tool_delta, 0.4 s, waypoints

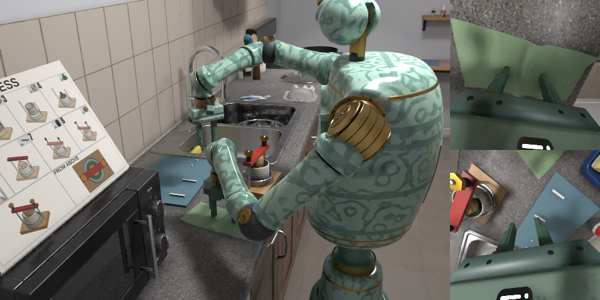R -79 540 1360, 0 100 0, -90 0 -45, 38. L -29 706 1147, 0 100 0, 86 0 -51, 62. Base. Camera 726, -1 39 92, 100 4 0

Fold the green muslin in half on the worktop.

R500500500 L501500507 B500500500
